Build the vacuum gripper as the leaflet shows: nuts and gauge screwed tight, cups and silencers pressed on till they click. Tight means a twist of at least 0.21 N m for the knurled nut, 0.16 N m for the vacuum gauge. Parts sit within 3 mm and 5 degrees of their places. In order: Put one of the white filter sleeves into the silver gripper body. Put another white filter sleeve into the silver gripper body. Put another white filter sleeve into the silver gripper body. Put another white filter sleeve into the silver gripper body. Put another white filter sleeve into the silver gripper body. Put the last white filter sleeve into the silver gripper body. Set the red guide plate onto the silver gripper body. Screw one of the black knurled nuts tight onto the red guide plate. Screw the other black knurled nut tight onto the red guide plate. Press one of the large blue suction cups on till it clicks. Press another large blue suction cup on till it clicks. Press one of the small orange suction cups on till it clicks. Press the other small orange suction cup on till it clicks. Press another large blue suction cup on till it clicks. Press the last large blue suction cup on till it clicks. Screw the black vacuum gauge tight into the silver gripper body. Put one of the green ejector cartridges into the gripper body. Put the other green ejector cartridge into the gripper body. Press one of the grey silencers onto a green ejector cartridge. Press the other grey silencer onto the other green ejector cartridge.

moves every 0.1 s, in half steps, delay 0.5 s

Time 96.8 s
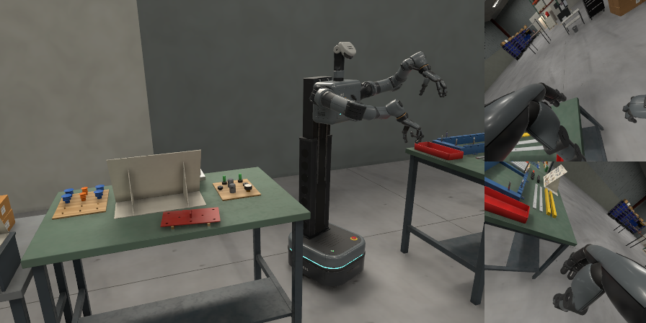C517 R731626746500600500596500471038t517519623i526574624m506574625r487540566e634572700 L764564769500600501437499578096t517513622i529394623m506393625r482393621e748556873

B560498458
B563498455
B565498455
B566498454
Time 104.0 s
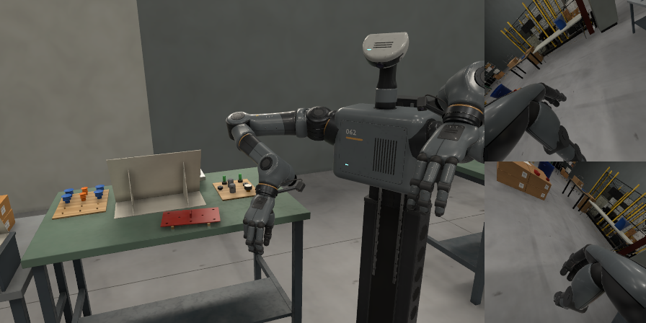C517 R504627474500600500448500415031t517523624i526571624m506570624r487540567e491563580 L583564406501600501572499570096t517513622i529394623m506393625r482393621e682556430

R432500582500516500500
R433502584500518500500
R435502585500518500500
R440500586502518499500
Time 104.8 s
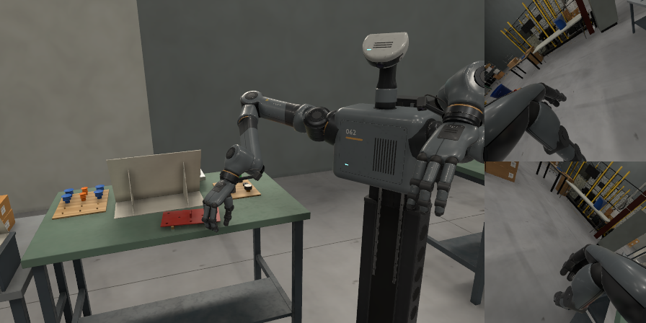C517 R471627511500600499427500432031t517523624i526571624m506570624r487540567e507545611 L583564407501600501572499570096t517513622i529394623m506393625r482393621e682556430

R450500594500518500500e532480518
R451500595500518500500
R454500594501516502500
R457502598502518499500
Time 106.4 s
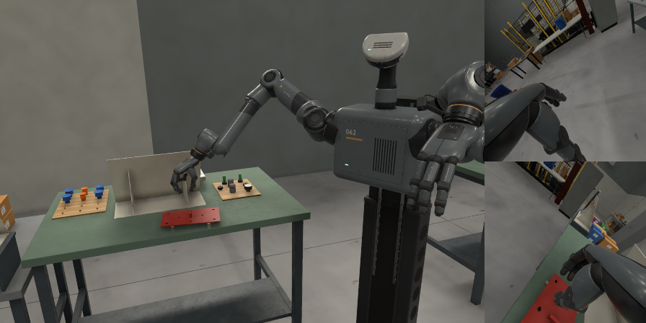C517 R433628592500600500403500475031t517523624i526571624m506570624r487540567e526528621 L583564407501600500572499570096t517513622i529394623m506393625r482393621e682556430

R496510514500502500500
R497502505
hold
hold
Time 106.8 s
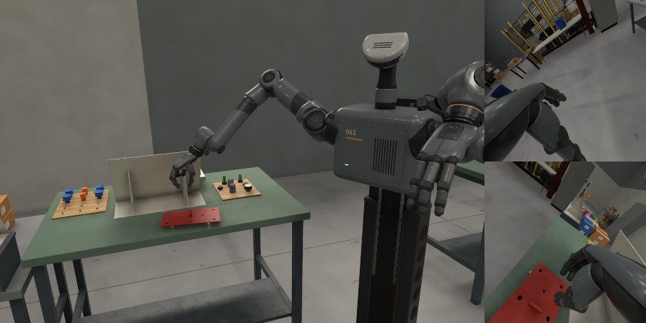C517 R429629606500600500402500482031t517523624i526571624m506570624r487540567e525528620 L583564407501600500572499570096t517513622i529394623m506393625r482393621e682556430

hold
hold
Re495490489
Re491486484
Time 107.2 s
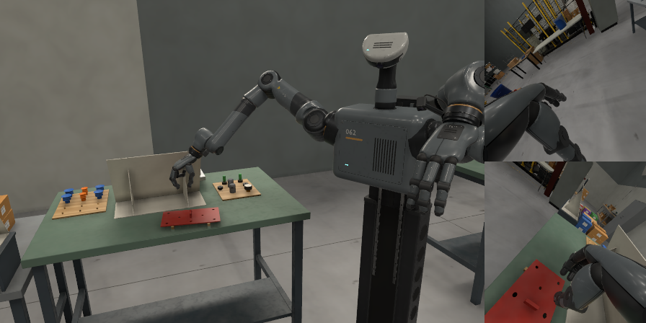C517 R428631609500600500401500484031t517523624i526571624m506570624r487540567e524529620 L583564407501600500572499570096t517513622i529394623m506393625r482393621e682556430

R502500499e491488484
Re492490486
Re492490486
R499500498
hold
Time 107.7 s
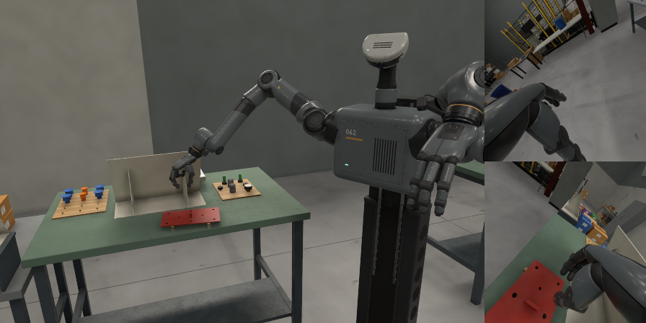C517 R429631609500600500401500484031t517523624i526571624m506570624r487540567e523527618 L583564407501600500572499570096t517513622i529394623m506393625r482393621e682556430

R499504498500496500500e492496488
R504512499500488500500e483496478
R508522498500478500500e482504482
R511534488500468500500e481518493
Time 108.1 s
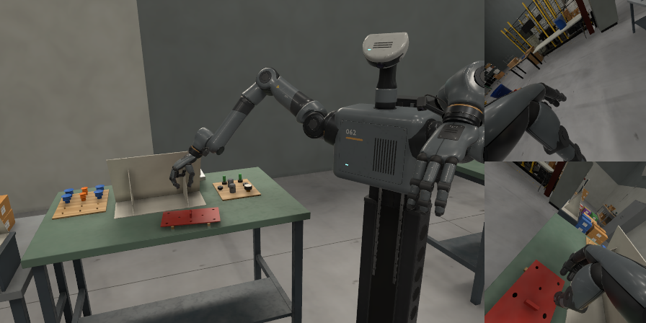C517 R429631609500600500401500484031t517523624i526571624m506570624r487540567e522526616 L583564407501600500572499570096t517513622i529394623m506393625r482393621e682556430

R516548483498466501500e484528503
R516560483e492534515
R513560494500496500500e497532518
R507544502502506501500e495518506
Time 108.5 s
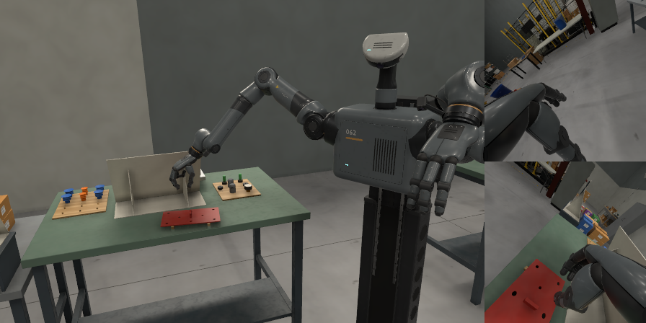C517 R429632610500600500402500481031t517523624i526571624m506570624r487540567e520525614 L583564407501600500572499570096t517513622i529394623m506393625r482393621e682556430

R504524499501510502500e490500486
R510518497500512500500e485494475
R509516495499510498500e485492469
R507518494499512498500e482494466
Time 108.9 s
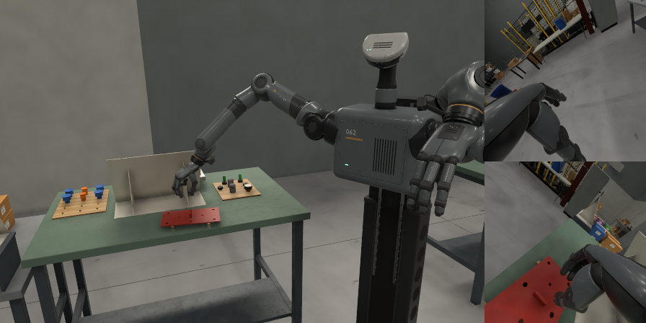C517 R431642608500600500406500466031t517523624i526571624m506570624r487540567e517531615 L583564407501600500572499570096t517513622i529394623m506393625r482393621e682556430

R505518494500514500500e477490457
R507522496498516501500e473494450
R507526488496512499500e475504457
R507526494500510500500e481510470
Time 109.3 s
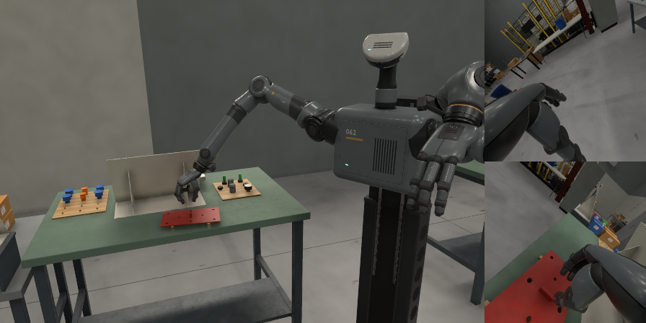C517 R433648608500600501404500474031t517523624i526571624m506570624r487540567e513533612 L583564406501600500572499570096t517513622i529394623m506393625r482393621e682556430

R502516501e490508488
R501506502e497504497
Re500502500
hold
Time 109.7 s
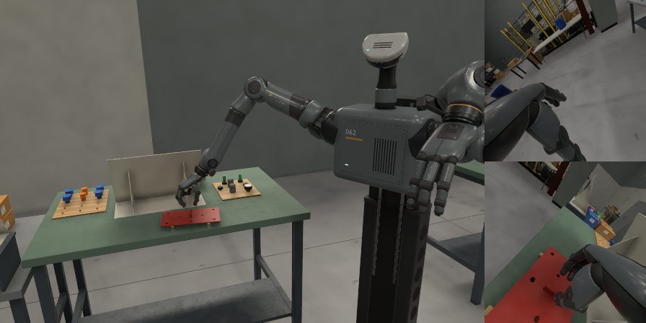C517 R434652608500600500401500483031t517523624i526571624m506570624r487540567e510532605 L583564407501600500572499570096t517513622i529394623m506393625r482393621e682556430

hold
R501518502499500498500
R500530506e500528523
R500520508e506522529
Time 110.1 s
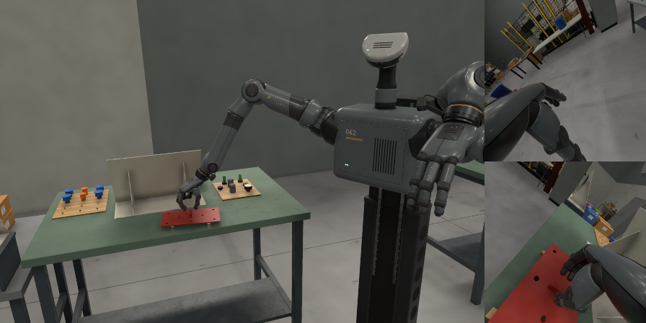C517 R434655608499600501401499487031t517523624i526571624m506570624r487540567e507534601 L583564407501600500572499570096t517513622i529394623m506393625r482393621e682556430

R499504502498502501500e504508513
hold
hold
hold
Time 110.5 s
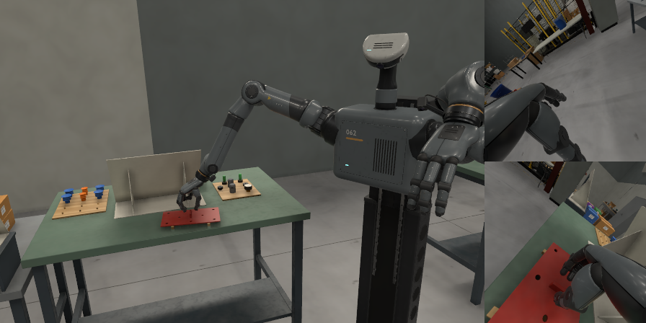C517 R434657608500600501401500487031t517523624i526571624m506570624r487540567e507535602 L583564406501600501572499570096t517513622i529394623m506393625r482393621e682556430

hold
R501478502
R501454502
R500446500
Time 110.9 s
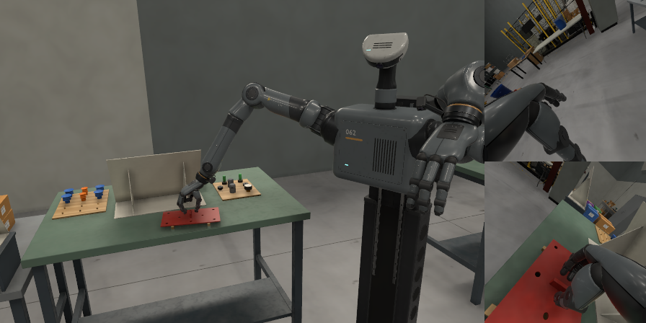C517 R434659608500600500401500488031t517523624i526571624m506570624r487540567e507538605 L583564407501600500572499570096t517513622i529394623m506393625r482393621e682556430

R501468502
R500490500
hold
hold
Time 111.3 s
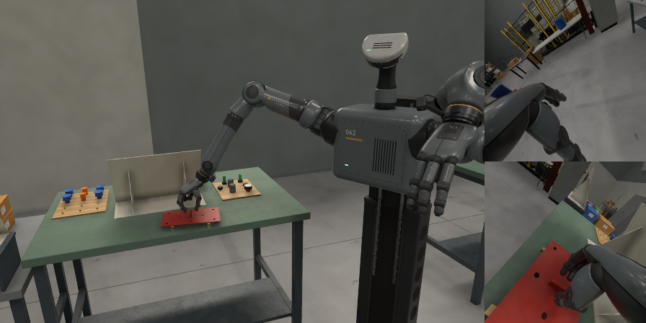C517 R434654608500600499401500487031t517523624i526571624m506570624r487540567e509534605 L583564407501600500572499570096t517513622i529394623m506393625r482393621e682556430

hold
hold
R502496499
hold
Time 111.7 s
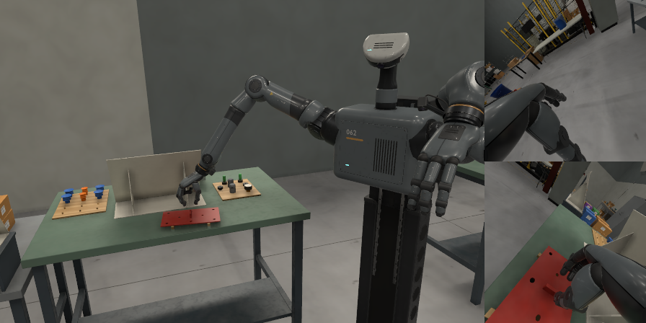C517 R434650608500600500401500488031t517523624i526571624m506570624r487540567e510531605 L583564406501600500572499570096t517513622i529394623m506393625r482393621e682556430

hold
hold
R502502499500498500500
R504506493498496499500
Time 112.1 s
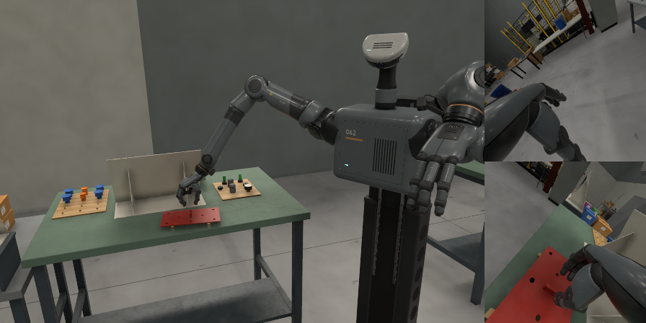C517 R434650608500600500401500488031t517523624i526571624m506570624r487540567e510531605 L583564407501600500572499570096t517513622i529394623m506393625r482393621e682556430

R508514479494494495500
R512520463491490492500
R517526451488486489500
R519528443484482488500
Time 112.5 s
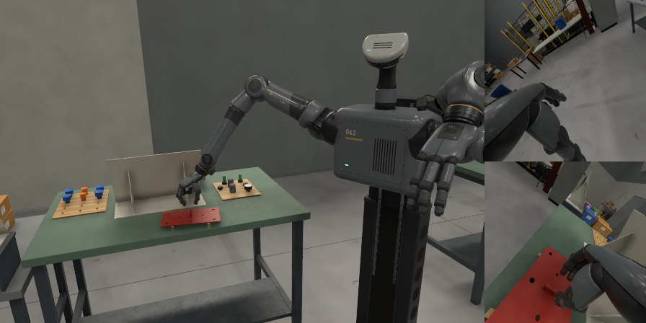C517 R434650608500600500401500487031t517523624i526571624m506570624r487540567e510531605 L583564407501600500572499570096t517513622i529394623m506393625r482393621e682556430

R520528434482480487500e516544549
R521522429482478489500
R519514428485476492500
R510506433486476496500e528572554
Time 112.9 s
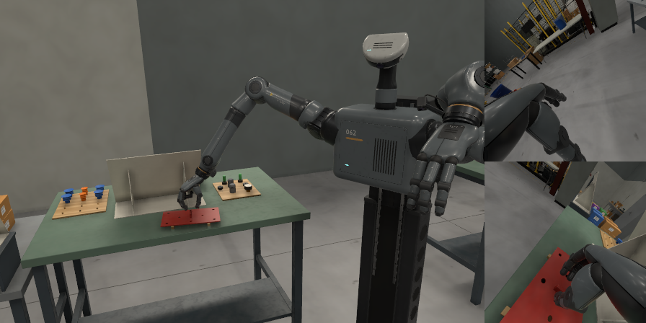C517 R437653602505600495402504481031t517523624i526571624m506570624r487540567e510533608 L583564407501600500572499570096t517513622i529394623m506393625r482393621e682556430

R503498439489478499500e534582555
R494490458492484502500e539584547
R485482475498488507500e543588540 Le500500500
R478478496501494510500e547592532
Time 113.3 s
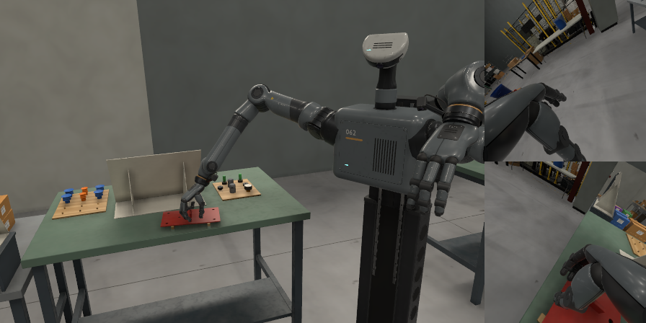C517 R442659586517597484408510463031t517523624i526571624m506570624r487540567e514545619 L583564407501600500572499570096t517513622i529394623m506393625r482393621e682556430

R473474514506502513500e551590525
R473476535510510514500e548586515
R473478551512516513500e550586506
R477480565512522511500e550580500
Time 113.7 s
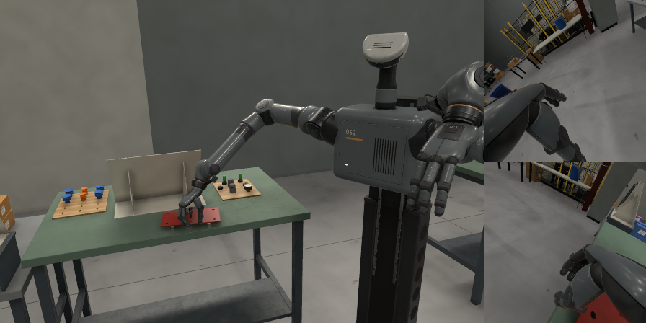C517 R442657575519596481414507450031t517523624i526571624m506570624r487540567e522563629 L583564407501600501572499570096t517513622i529394623m506393625r482393621e682556430

R484484575513526511500e544570495
R491490577515526508500e541562490
R499494575514526504500e536554488
R503496570511526503500e532546487
